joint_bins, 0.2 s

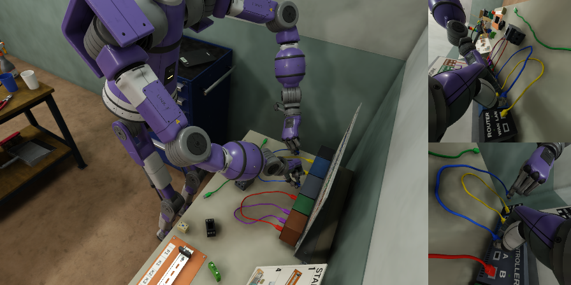R joints 63 9 -86 56 47 -12 -42, 526 92 730, 58 4 -82, 0 100 4, 1, tips 15 35 124, 16 58 125, 7 45 62, -10 43 56. L joints 91 49 -135 83 59 19 -34, 471 221 760, 57 -2 -82, 0 100 -3, 2, tips 17 -34 124, 17 -57 126, 7 -45 63, -10 -43 55. Torso joints 488. Base. Camera 562 -591 1526, -36 62 -70, 85 52 2

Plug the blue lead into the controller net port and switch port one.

126 127 134 129 120 122 130 0 129 135 124 129 121 123 128 128 129 128 128 128 128 128 128 128 128 128 128 0 128 128 128 128 128 128 128 128 128 128 128 128 128 128 128 128
